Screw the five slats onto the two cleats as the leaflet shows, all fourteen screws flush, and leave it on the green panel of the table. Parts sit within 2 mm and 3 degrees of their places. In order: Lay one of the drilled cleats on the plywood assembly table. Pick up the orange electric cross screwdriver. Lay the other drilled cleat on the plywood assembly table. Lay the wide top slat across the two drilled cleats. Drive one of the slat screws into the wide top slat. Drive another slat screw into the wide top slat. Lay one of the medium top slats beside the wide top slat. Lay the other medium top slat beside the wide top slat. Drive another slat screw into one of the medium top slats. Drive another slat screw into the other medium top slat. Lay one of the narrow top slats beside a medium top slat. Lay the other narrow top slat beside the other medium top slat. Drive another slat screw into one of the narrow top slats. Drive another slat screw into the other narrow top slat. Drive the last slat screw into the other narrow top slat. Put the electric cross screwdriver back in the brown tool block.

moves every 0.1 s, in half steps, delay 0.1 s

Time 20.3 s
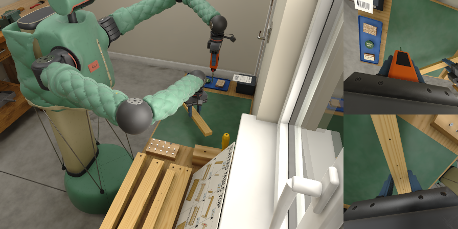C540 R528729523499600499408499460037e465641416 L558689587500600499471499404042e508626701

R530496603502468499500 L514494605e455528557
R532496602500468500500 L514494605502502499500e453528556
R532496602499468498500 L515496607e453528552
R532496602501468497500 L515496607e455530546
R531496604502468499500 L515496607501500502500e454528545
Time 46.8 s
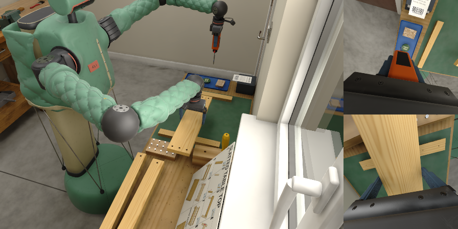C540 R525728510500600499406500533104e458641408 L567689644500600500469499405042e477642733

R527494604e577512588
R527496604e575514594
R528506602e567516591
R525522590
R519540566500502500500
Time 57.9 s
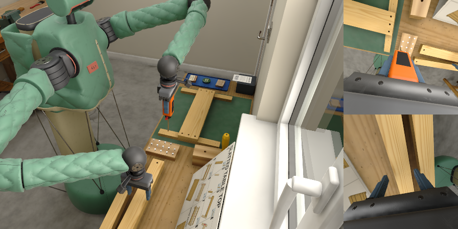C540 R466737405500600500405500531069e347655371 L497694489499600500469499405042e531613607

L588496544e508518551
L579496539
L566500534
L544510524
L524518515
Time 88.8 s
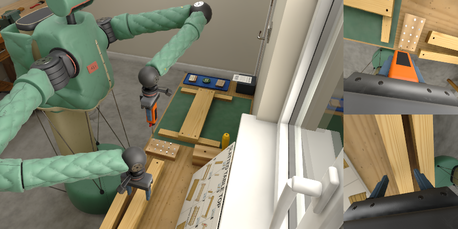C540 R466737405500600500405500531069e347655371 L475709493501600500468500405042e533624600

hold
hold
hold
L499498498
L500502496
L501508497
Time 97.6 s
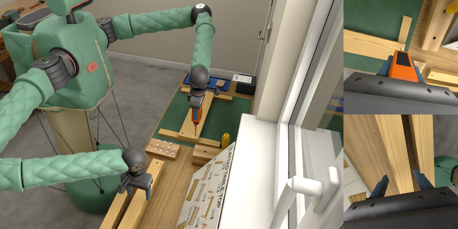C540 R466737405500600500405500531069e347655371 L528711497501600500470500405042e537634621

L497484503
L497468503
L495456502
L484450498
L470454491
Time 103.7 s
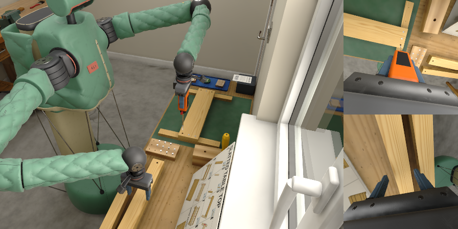C540 R466737405500600500405500531069e347655371 L512698502502600500468500405042e535627626

L499520503
L499518503
L497516503e502514486
L497516503e502510490
L499514503
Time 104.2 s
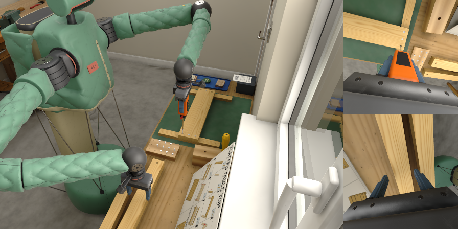C540 R466737405500600500405500531069e347655371 L512705503501600500468500405042e536630625

L499510503
L499506503
hold
L499498503
hold
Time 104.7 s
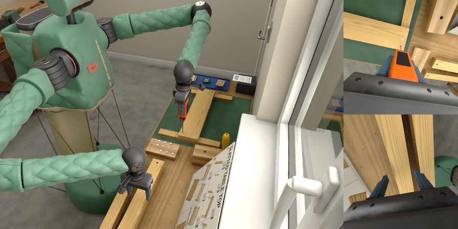C540 R466737405500600500405500531069e347655371 L512708503502600499468500405042e536632625

hold
L499502503
L499508503
L499512503
L499514503
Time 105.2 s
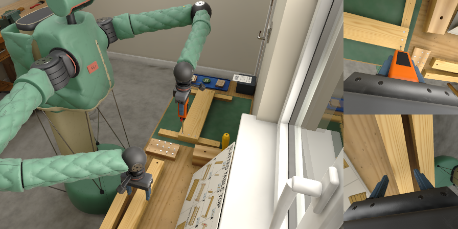C540 R466737405500600500405500531069e347655371 L512709502502600499468500405042e536632625

L499516503
L499518503
hold
hold
hold
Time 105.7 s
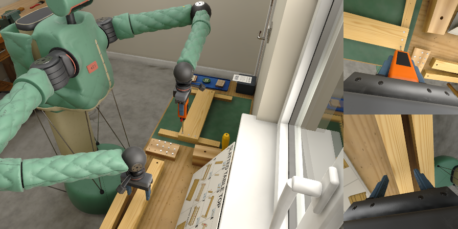C540 R466737405500600500405500531069e347655371 L512709502502600500469500405042e536632625

hold
L497518503
hold
hold
hold
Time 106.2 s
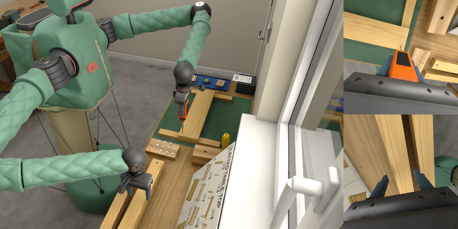C540 R466737405500600500405500531069e347655371 L512709502502600500469500405042e536632625

hold
L497516503
L497516503
L497516503
L499516503
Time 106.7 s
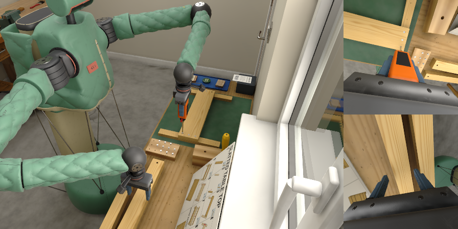C540 R466737405500600500405500531069e347655371 L512710502502600500469500405042e536633625

L499516503
L497518503
hold
hold
hold
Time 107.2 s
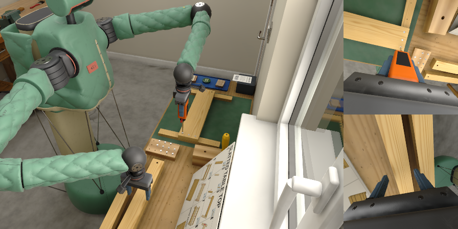C540 R466737405500600500405500531069e347655371 L512710502502600500469500405042e536633625

L499516503
L499516503
L497518503
hold
hold
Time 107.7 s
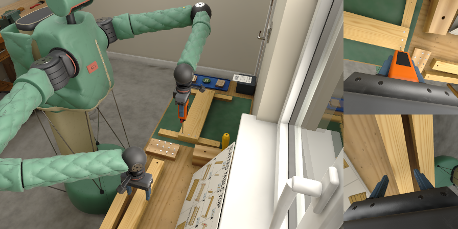C540 R466737405500600500405500531069e347655371 L512711502502600500469500405042e536633625

hold
L499516503
L499518503
hold
hold
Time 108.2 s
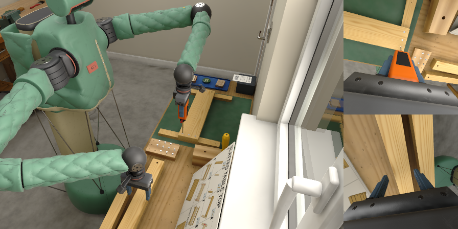C540 R466737405500600500405500531069e347655371 L512711502501600500469500405042e537634624

L497502503
L497486503
L497468503
L495454502
L483450497
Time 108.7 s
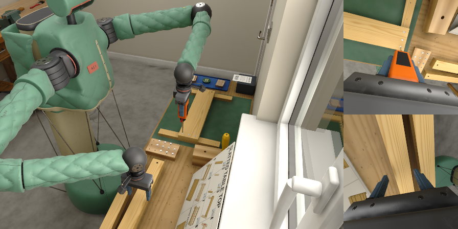C540 R466737404500600500405500531069e347655371 L512709502501600500468500405042e536633625

L469454485e497478469
L443470466e497480444
L423488451e497492420
L409496442e496498408
L407496443e493498405
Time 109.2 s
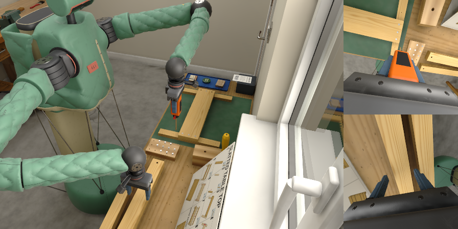C540 R466737405500600500405500531069e346655371 L501701496502600500468500405042e535627616

L414500449e491502410
L427504460e490506423
L451516474
L475524487
L492518497
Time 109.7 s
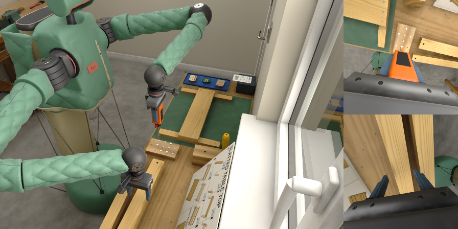C540 R466737405500600500405500531069e347655371 L481703483502600500468500405042e533626596

L496504502
hold
hold
hold
hold
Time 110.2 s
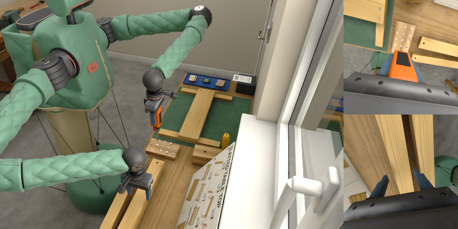C540 R466737405500600500405500531069e347655371 L480706482501600500468500405042e533628595

L501508502
L501518502
L499520503
L499514503
L499510503
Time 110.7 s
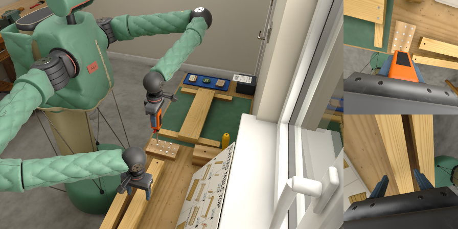C540 R466737405500600500405500531069e347655371 L481709482501600500468500405042e533630594

L499506503
L499504503
L499506503
L498504501
L496502502
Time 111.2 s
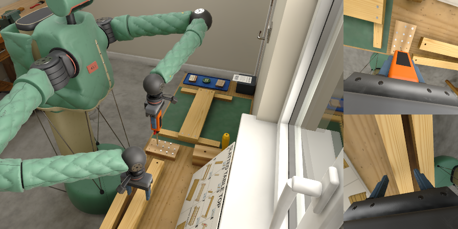C540 R466737405500600500405500531069e347655371 L481711482501600499468500405042e534631594

L496498502
L497492503
L499484503
L499476503
L499466503
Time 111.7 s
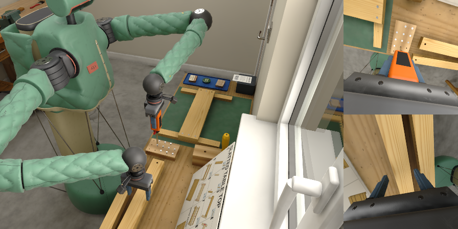C540 R466737404500600500405500531069e347655371 L480710482501600500468500405042e533631594

L497460503e497484497
L499454503e495478498
L500452504e496480500
L505450511e497482508
L512448523
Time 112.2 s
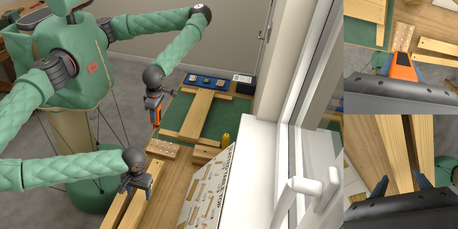C540 R466737405500600500405500531069e347655371 L481700482501600500468500405042e532624596

L530462548
L546480569
L558492586
L562494591e507508600
L560496590e502506598
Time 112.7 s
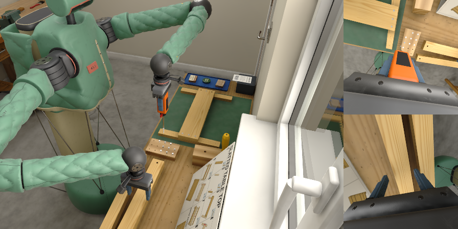C540 R466737405500600500405500531069e347655371 L490694495501600499468500405042e534623613

L560496590e498514595
L562496591e496518600
L563496592e491518598
L560496589e488516595
L561496589e483518591
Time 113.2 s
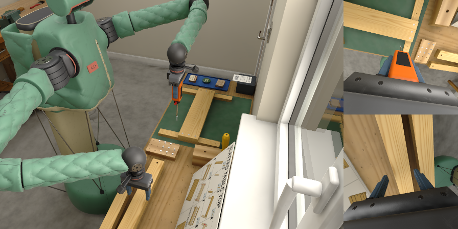C540 R466737405500600500405500531069e347655371 L506694519501600499468500405042e533625642

L562494591e480518597
L560496591e476518594
L561496593e473518587
L563496592e471518583
L562496591e470520579
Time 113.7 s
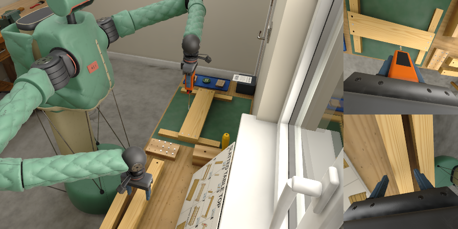C540 R466737405500600500405500531069e347655371 L523694542501600499468500405042e527629669

L560496590e468518571
L563496592e466518570
L562494591e466518566
L562494591e466518561
L562496591e466518557
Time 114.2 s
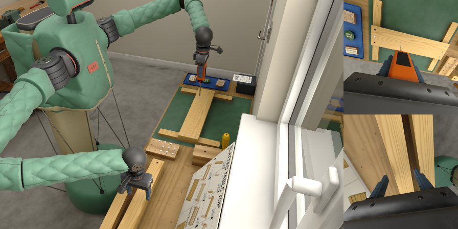C540 R466737405500600500405500531069e346655371 L540694566501600499468500405042e517633690

L562496591e466516552
L558496586e469514544
L553498579e474514536
L544502568e481514526
L530510548e489512516
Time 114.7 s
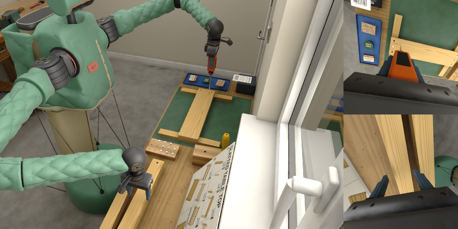C540 R466737405500600500405500531069e346655371 L556694588501600499468500405042e506637706

L517516528
L508512512
hold
hold
hold
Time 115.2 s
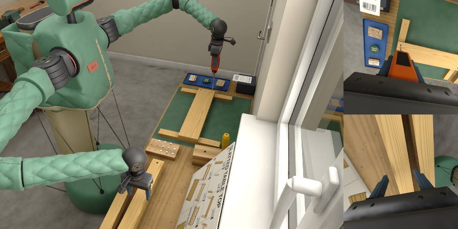C540 R466737405500600500405500531069e347655371 L561698595502600500468500405042e504640709

L496496502
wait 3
L498496501
L497496499
hold
hold
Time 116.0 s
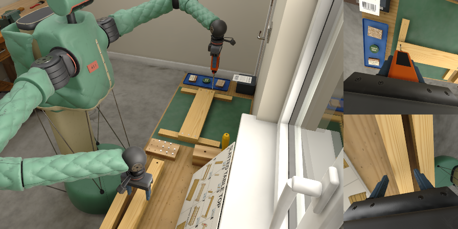C540 R466737405500600500405500531069e347655371 L560698595502600500468500405042e504640709

hold
L497508503
L497520503
L498526505
L499522503
L499518503
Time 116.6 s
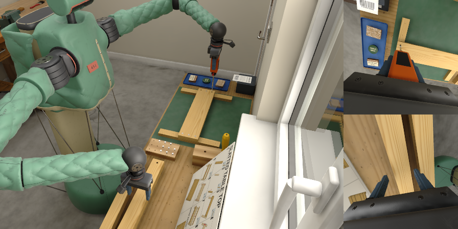C540 R466737405500600500405500531069e347655371 L560702595501600500468500405042e504641709

L498516501
L499516503
L499516503
L499512503
L498506501
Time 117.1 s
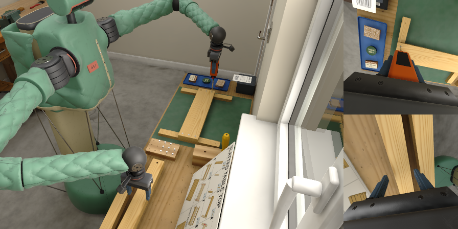C540 R466737405500600500405500531069e347655371 L560707595501600500468500405042e504643709

L498502501
hold
hold
L499502503
L499508503
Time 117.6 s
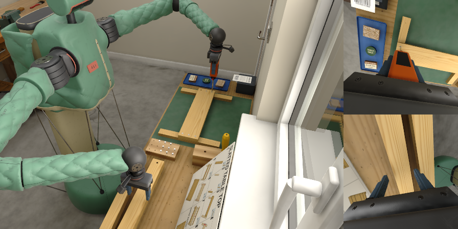C540 R466737405500600500405500531069e347655371 L560708595502600500468500405042e505644709

L497512503
L497516503
L499518503
hold
L499518503
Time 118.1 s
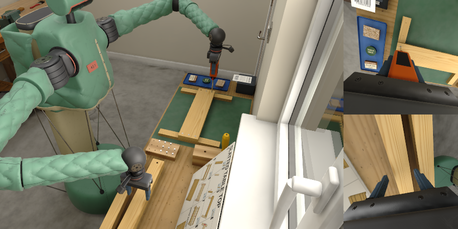C540 R466737405500600500405501531069e347655371 L560709595502600500469501405042e505644709

L499520503
hold
hold
hold
hold
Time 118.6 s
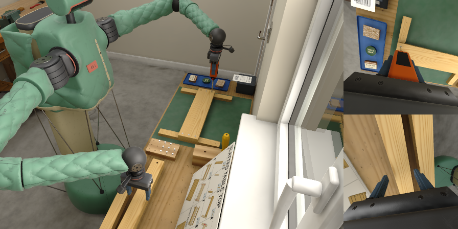C540 R466737405500600500405500531069e347655371 L560709595501600500469501405042e505644708

hold
hold
L499518503
hold
hold
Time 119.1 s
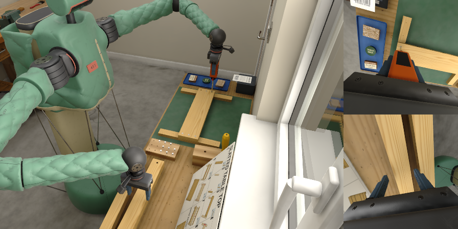C540 R466737405500600500405500531069e347655371 L560710595501600500469501405042e505644708

L499518503
hold
hold
L497518503
hold
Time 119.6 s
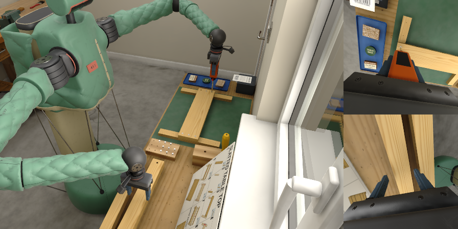C540 R466737405500600500405500531069e347655371 L560710595501600500469500405042e505645708

hold
L498518501
hold
hold
L499518503
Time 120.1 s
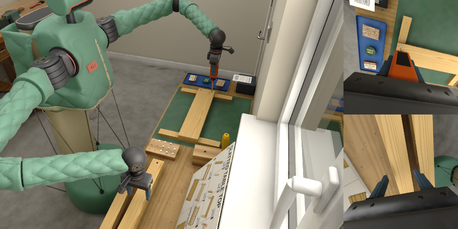C540 R466737405500600500405500531069e347655371 L560711595501600500469501405042e505645708

hold
hold
L499518503
hold
hold
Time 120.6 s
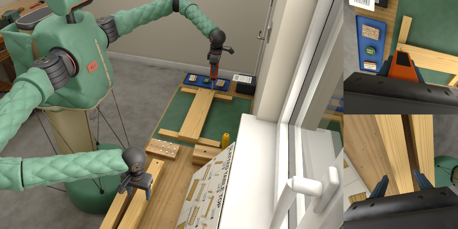C540 R466737405500600500405500531069e347655371 L560711595501600500469500405042e505645708

hold
hold
L497502503
L497486503
L498468501
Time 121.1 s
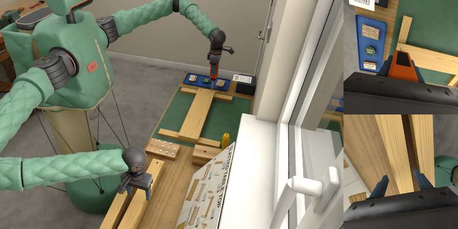C540 R466737405500600500405500531069e347655371 L560711595501600500469500405042e505645709

L496454500
L487450490
L478454475
L462470449e528482464
Re516494497 L447488430e536484453
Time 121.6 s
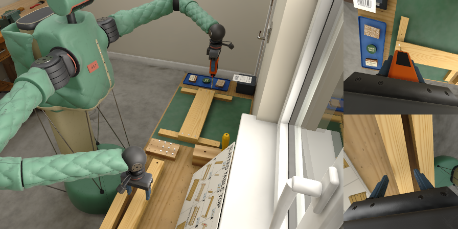C540 R466737405500600500405501531069e346655371 L557701591502600499468500405042e507641706

L437496417e544488441
L435496413e546488436
L430496411e548488426
L430496413e547492424
L432496412e547492420
